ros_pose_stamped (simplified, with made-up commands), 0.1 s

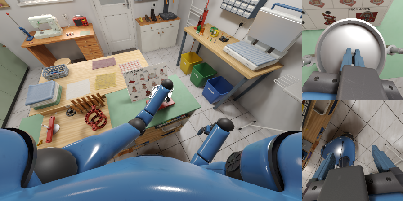R 300 -400 950, 0 0 -100, -34 -94 0, 94. L 637 -83 1029, 43 6 -90, 14 -99 0, 9. Base. Camera 101 0 1704, 56 1 -83, 1 -100 0
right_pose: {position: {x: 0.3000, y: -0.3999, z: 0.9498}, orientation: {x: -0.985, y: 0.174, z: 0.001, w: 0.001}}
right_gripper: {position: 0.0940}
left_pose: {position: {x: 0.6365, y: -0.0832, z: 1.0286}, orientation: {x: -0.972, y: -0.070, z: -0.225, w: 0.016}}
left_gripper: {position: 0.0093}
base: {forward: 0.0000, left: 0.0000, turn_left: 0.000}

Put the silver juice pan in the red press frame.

right_pose: {position: {x: 0.3000, y: -0.3997, z: 0.9499}, orientation: {x: -0.985, y: 0.174, z: 0.001, w: 0.001}}
left_pose: {position: {x: 0.6358, y: -0.0833, z: 0.9842}, orientation: {x: -0.972, y: -0.069, z: -0.224, w: 0.016}}
left_gripper: {position: 0.0003}
